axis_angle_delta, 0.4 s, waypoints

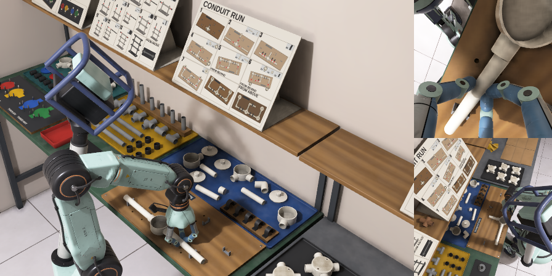R 261 28 30, 1 -3 -100, 93 38 0, 11, tips 0 -19 145, 5 10 141, -6 10 141. Base. Camera -88 -1115 1294, 29 76 -58, 93 -36 0

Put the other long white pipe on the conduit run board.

position: 0.3 -0.8 0.5; rotation: -0.96 -0.28 0.09 2.7; gripper: 1.4; thumb: 0.0 2.7 -1.7; index: -2.0 -1.9 -2.0; middle: 2.1 -1.9 -2.1
base: 0.0 0.0 0.0
